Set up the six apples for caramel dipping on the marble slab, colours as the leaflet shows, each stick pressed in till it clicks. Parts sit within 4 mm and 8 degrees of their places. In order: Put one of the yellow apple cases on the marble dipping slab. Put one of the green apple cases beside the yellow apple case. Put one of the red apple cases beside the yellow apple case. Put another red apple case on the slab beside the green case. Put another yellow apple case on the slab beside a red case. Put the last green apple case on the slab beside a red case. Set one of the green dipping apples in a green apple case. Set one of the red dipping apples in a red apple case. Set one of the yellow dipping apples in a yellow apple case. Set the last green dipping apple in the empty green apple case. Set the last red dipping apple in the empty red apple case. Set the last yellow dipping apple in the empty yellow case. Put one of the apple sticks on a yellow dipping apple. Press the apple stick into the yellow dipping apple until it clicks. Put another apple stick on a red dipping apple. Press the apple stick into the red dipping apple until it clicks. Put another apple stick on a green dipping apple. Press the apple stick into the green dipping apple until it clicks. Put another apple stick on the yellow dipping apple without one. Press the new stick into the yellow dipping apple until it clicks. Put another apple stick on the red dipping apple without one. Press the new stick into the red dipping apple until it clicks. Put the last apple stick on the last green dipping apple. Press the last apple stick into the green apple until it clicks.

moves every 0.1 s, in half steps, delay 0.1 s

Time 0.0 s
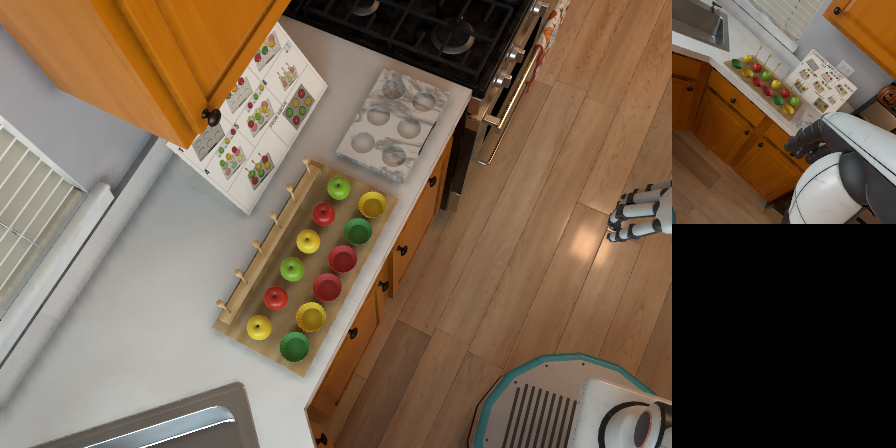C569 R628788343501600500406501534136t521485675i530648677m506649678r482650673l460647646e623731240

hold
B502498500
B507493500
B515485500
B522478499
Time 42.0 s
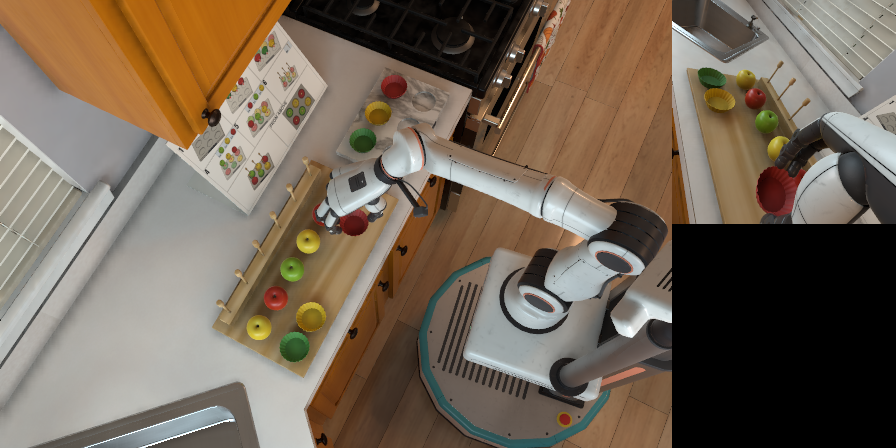C569 R485841386497600499402496479061t521524676i534607678m509607678r486561580l469559573e598757336

R549500594502496496500t501509499
R549502594t501508499r500500499
R550502597502498496500t500507499i500496499
R550502597501496498500m500497499
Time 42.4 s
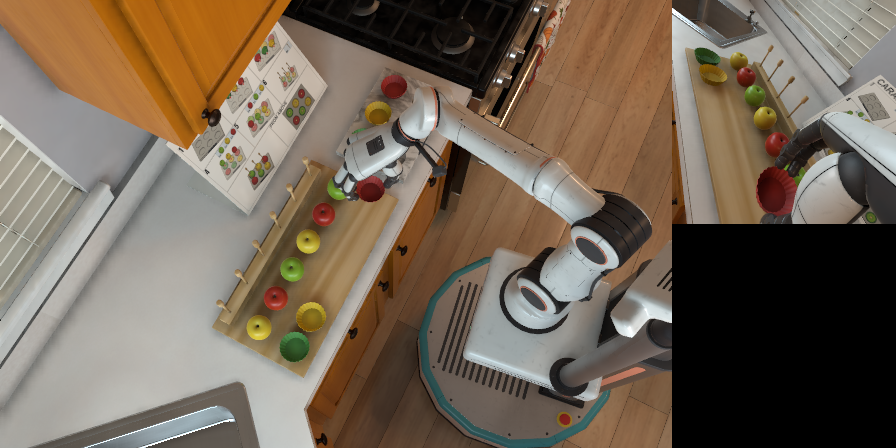C569 R495841406497600499403497477061t521524676i534607678m509607678r486561580l469559572e592757342

R549502594
R547512591502498496500t501509499m500496499
R542522579502498496500t501510499i499495500
R529530552t501511499
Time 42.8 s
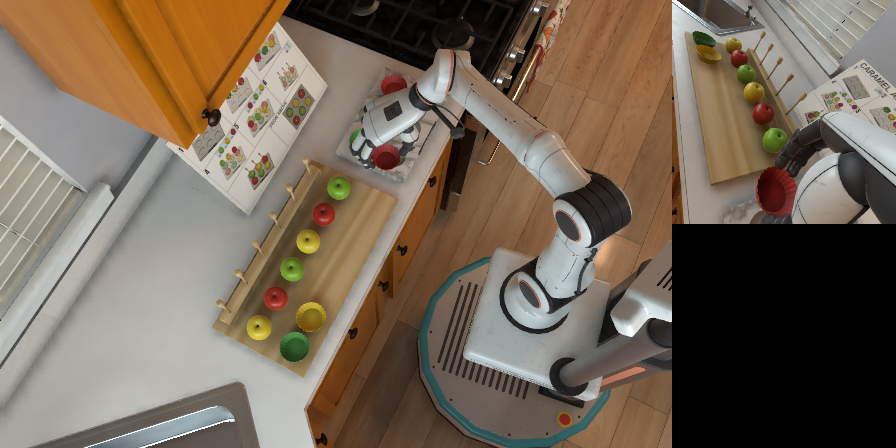C569 R505842426497600499403497475061t521524676i534607678m509607678r486561580l469559572e586757353

R513532523
R504520505t501510499i500495499
Rt501509499l500501500
Rt500508499
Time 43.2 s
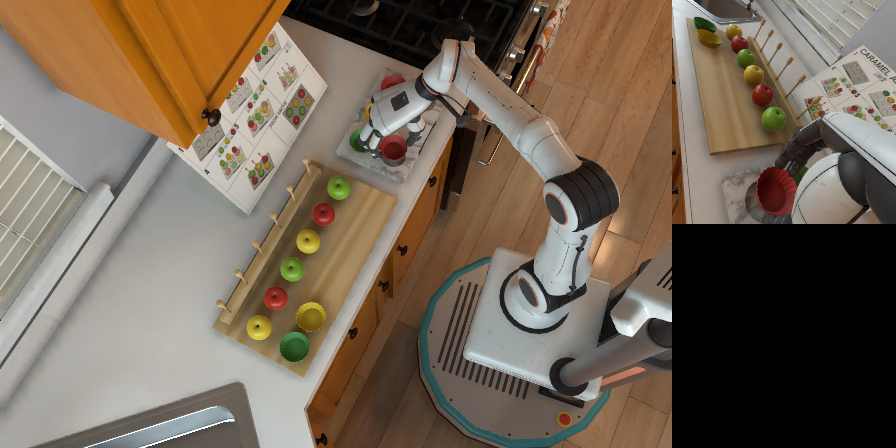C569 R508848432498600499403498475061t521525676i534607678m509607678r486561580l469559572e585758356

Ri499496499
hold
hold
Rt501510499i500495500
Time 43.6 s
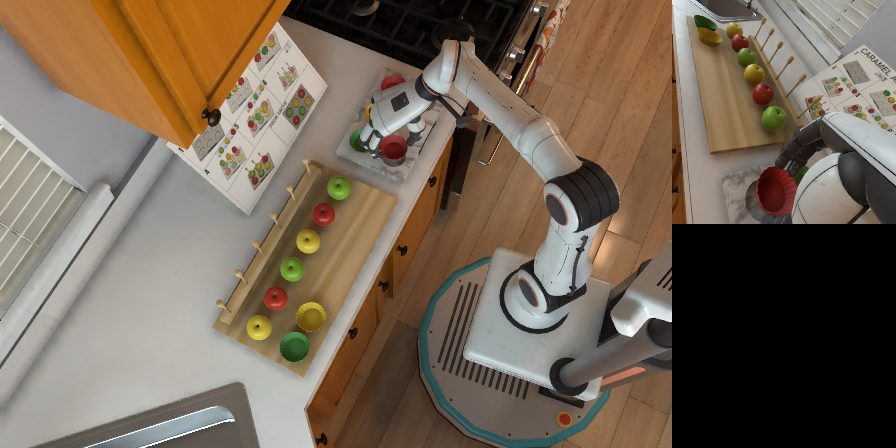C569 R508847432498600500403498475061t521524676i534607678m509607678r486561579l468560572e585758355

R501500498
hold
hold
Rt501509499
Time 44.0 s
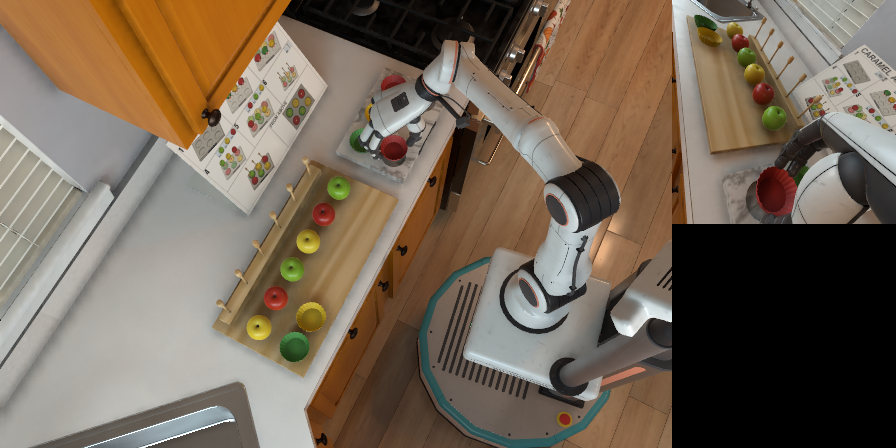C569 R508848431498600500403498475061t521524676i534607678m509607678r486561579l468560572e585758355

hold
R501510498t500508499i499496499
R503530499
R504538500m499497500
R504530500t501509499m499496500
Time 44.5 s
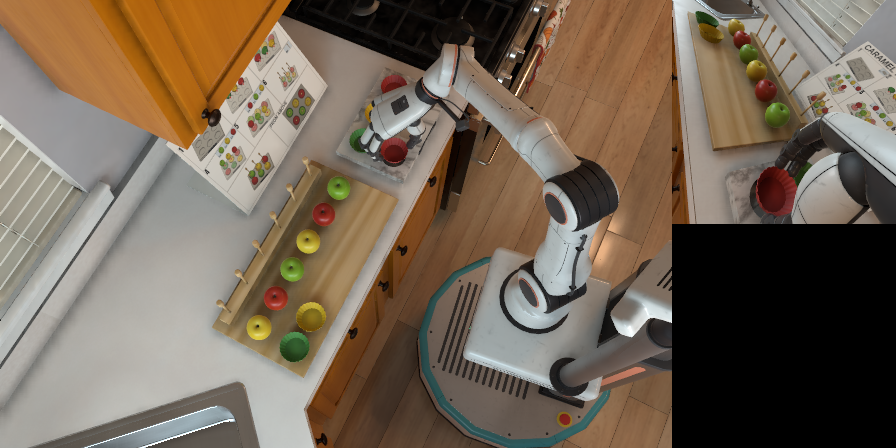C569 R508852431498600500403498475061t521524676i534607678m509607678r486561579l468560572e584758356

R501518498t501510499i500495500
hold
R501500498t500509499
Rt500508499
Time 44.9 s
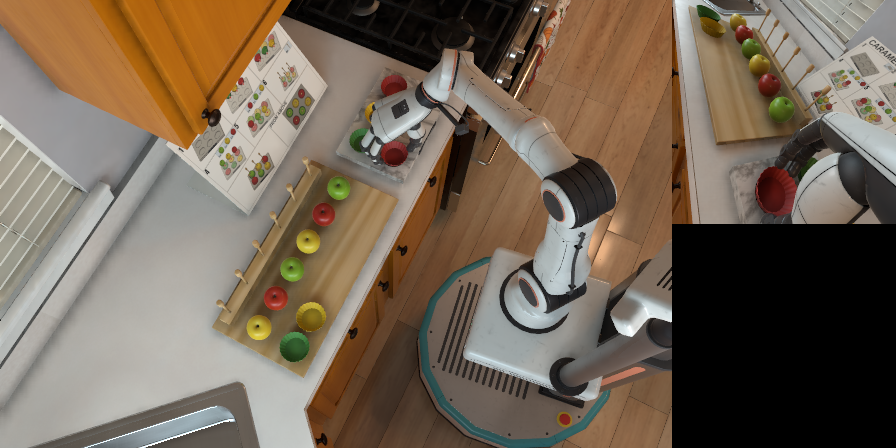C569 R508855431498600500403498475061t521524676i534607678m508607678r486561579l468560572e584758357

Rt500507499i500496499m500497499
R500500500t500504500i500498500m500498500
R501502498t500501500i500501500m500500501
Rt500499500m500501500
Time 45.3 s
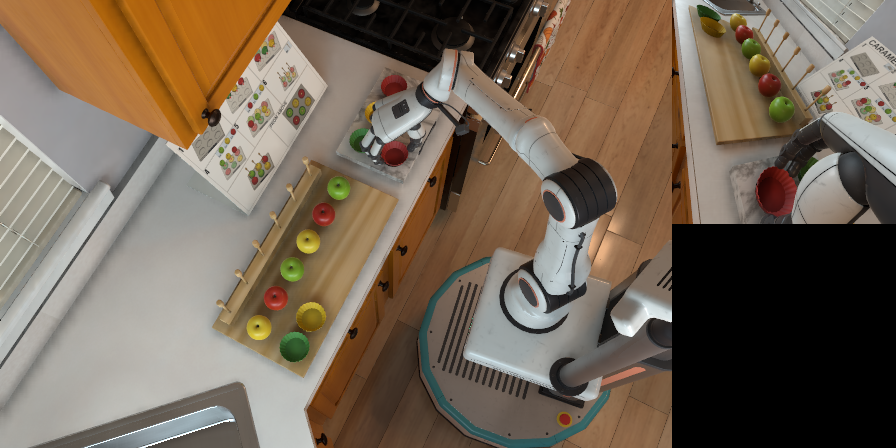C569 R508856431498600500403498475063t521524677i534608678m509607679r486561579l468560572e584758357

Rt500499500i500502500m500502500
Rt500498500i500502500m500502499
Rt501497500i500503500m500503500
Rt501492500i500507500m500507500r500497504l501497503
Rt501491500m500506500r500496505l500498504
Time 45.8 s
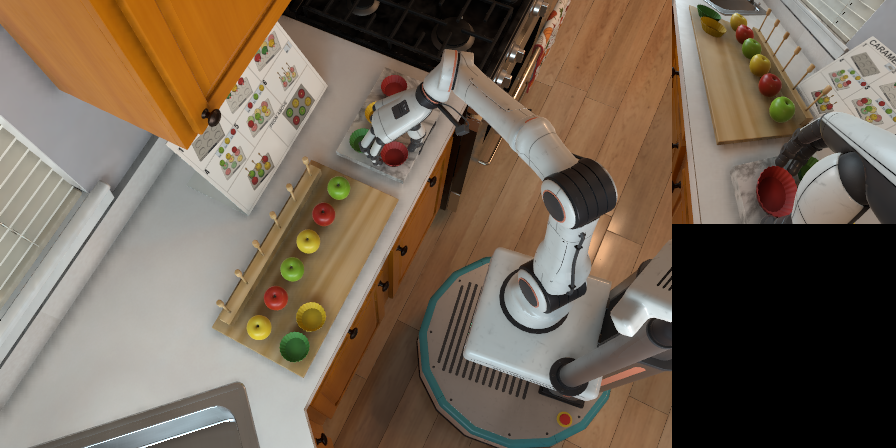C569 R508856431498600500403498475071t521520676i534613678m509612679r486560580l468559573e584758357

R500492500t501492500r500498509l501497508
R500478500r500499506l501500505
R499452497t500501500l501500503
R497424494t500503500r500500503l501500502
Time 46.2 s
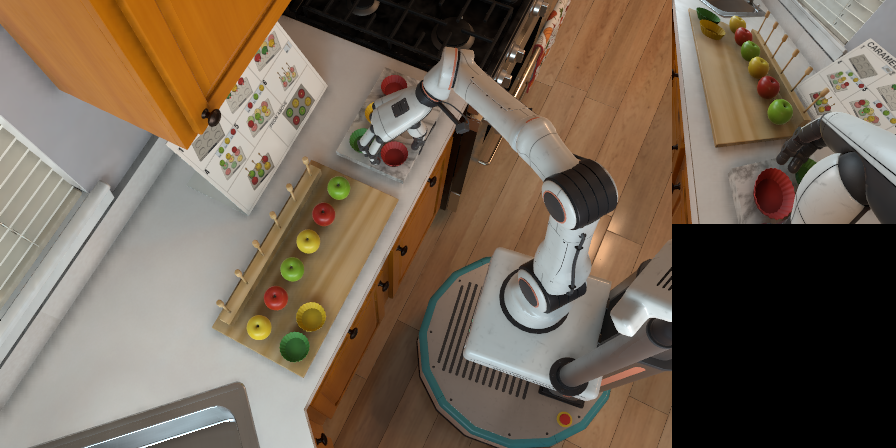C569 R508853431498600500403498475082t522513676i534616678m509616678r486557589l469557580e584758357

R486422472t500504500r500500503l500500502
R470448441r500500503l500500502
R459476417498502499500r500500503l500500502
R453490409
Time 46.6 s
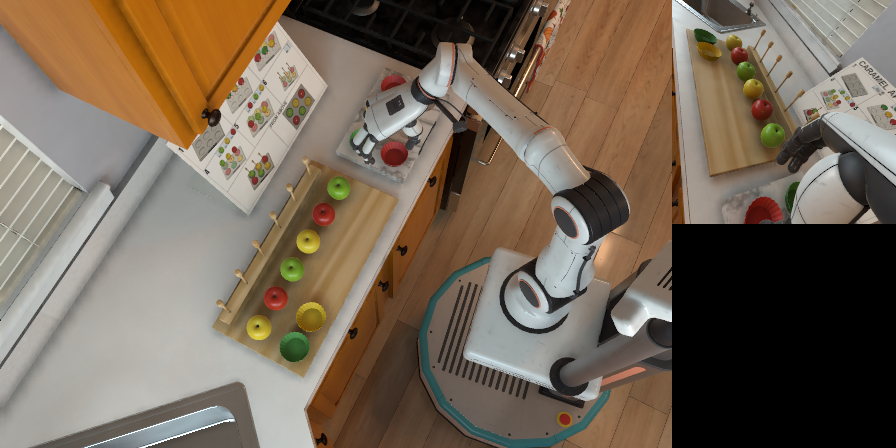C569 R502839420499600500403499476078t522517676i534616678m509616678r486557593l469557583e588757347

R453496406499502502500l501499502
R453498406499502502500
R453498406499502502500
R453498406499504502500
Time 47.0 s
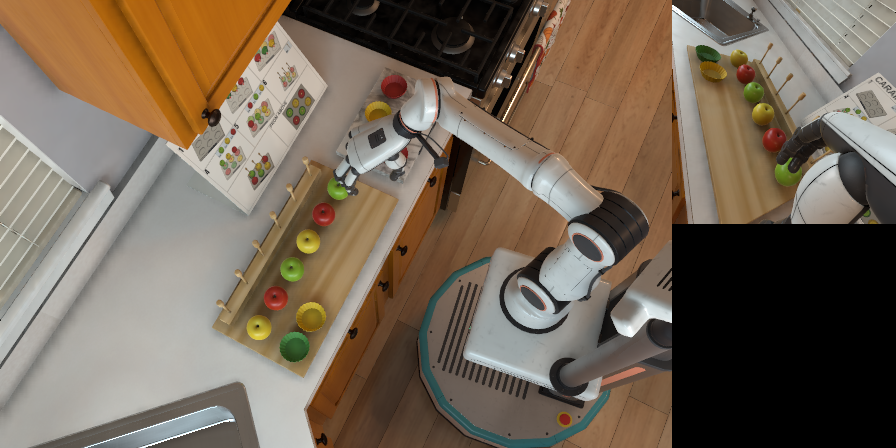C569 R492838400499600500403499477078t522517676i534616678m509616678r486557594l470556584e595757339

R453500406
R453500406498502504500
R453498409498502504500
R453498406498502504500
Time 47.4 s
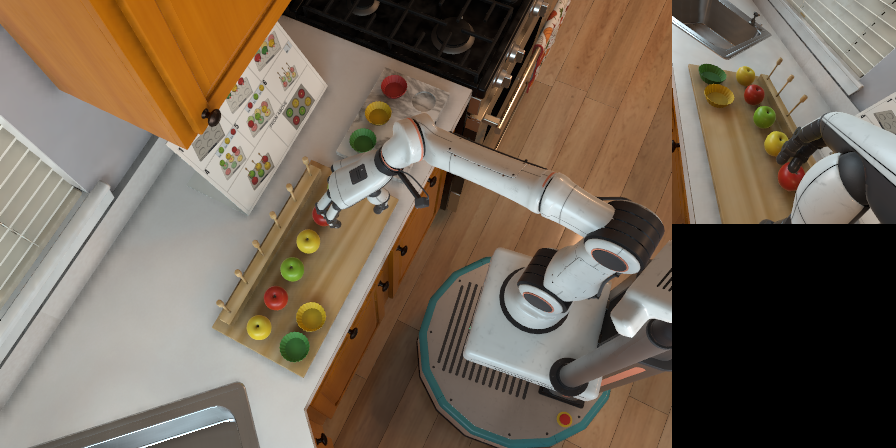C569 R482838379499600500402499480078t522517676i534616678m509616678r486557594l470556584e600757337

R452498408499502502500
R452500408499502502500
R453500406498502504500
R453498406498504504500
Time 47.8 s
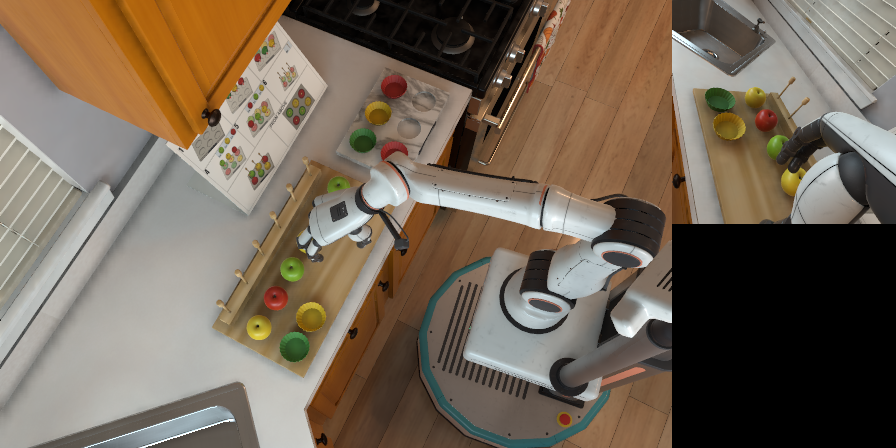C569 R473838361500600500402500481078t522517676i534616678m509616678r486557594l470556584e601757338

R452498408
R451498410498502504500
R453502409
R455508415499502502500
